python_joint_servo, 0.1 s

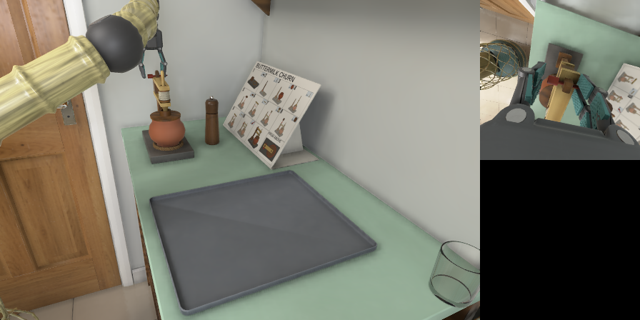R joints 116 12 82 68 114 96 -12, 833 79 275, 0 1 -100, 92 -38 0, 60. Torso joints 637. Base. Camera 235 -981 521, 63 62 -46, 71 -70 3
arm.servo_j([2.019, 0.215, 1.432, 1.191, 1.997, 1.683, -0.207])
arm.gripper.move(0.060)
torso.move(0.637)
base.move(0.000, 0.000, 0.000)

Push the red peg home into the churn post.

arm.servo_j([2.028, 0.213, 1.436, 1.184, 2.001, 1.693, -0.210])
